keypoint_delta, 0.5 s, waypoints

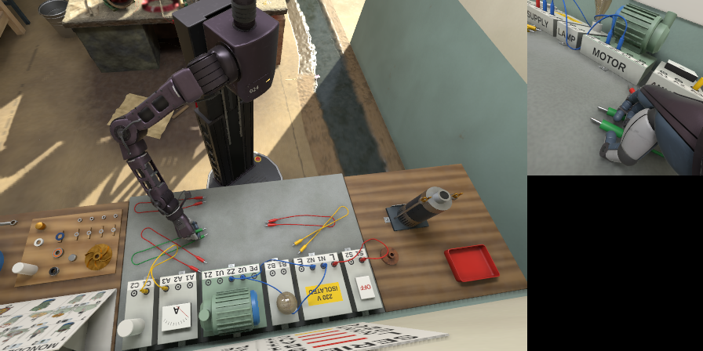R -221 1023 266, 39 92 0, 35 -14 -93, 9, tips 15 23 90, 15 52 92, 5 37 62, -8 33 56, -18 33 50. Base. Camera 1026, 3 89 46, 100 -3 0

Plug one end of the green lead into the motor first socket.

R500503500502500494496502510t500505500i500492500m500500500r500500500l501500499 B500500500
